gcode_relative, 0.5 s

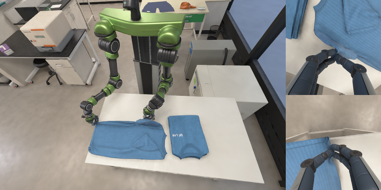R 515 -310 864, -16 -4 -99, -95 -25 16, 0, tips 0 -9 145, 12 5 147, -12 4 146. L 367 171 963, 2 0 -100, 65 -76 1, 0, tips 0 10 145, 12 -3 147, -12 -2 145. Base. Camera 775 346 1960, -50 -25 -83, -34 94 -8

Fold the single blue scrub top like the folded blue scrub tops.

T1 G91 G1 X17.0 Y4.5 Z-9.8 A-1.8 B5.5 C-0.1 S0.0
T2 G91 G1 X47.9 Y11.6 Z-22.7 A-0.9 B4.2 C-0.2 S0.0
